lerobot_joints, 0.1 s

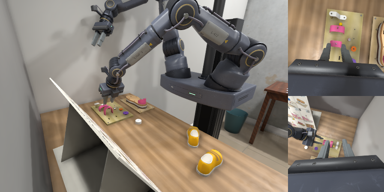R joints -19 8 -44 98 19 45 120, 499 -354 1155, 54 21 -82, 36 -93 0, 35. L joints -28 76 4 68 8 31 115, 513 -211 874, 3 -50 -86, -100 -6 0, 29. Torso joints 585. Base. Camera 767 447 1173, -55 -75 -37, -81 59 2
{"right_j1.pos": -19.0, "right_j2.pos": 7.9, "right_j3.pos": -43.6, "right_j4.pos": 98.4, "right_j5.pos": 18.7, "right_j6.pos": 44.8, "right_j7.pos": 120.5, "right_grip.pos": 32, "left_j1.pos": -27.8, "left_j2.pos": 75.7, "left_j3.pos": 4.0, "left_j4.pos": 67.6, "left_j5.pos": 8.2, "left_j6.pos": 30.6, "left_j7.pos": 114.6, "left_grip.pos": 26, "t1.pos": 584.6, "forward.pos": 0.0, "left.pos": 0.0, "turn_left.pos": 0.0}

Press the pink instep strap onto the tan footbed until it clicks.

{"right_j1.pos": -18.9, "right_j2.pos": 7.9, "right_j3.pos": -43.6, "right_j4.pos": 98.4, "right_j5.pos": 18.7, "right_j6.pos": 44.8, "right_j7.pos": 120.4, "right_grip.pos": 32, "left_j1.pos": -27.9, "left_j2.pos": 76.9, "left_j3.pos": 4.2, "left_j4.pos": 66.5, "left_j5.pos": 8.1, "left_j6.pos": 30.7, "left_j7.pos": 114.3, "left_grip.pos": 26, "t1.pos": 584.5, "forward.pos": 0.0, "left.pos": 0.0, "turn_left.pos": 0.0}
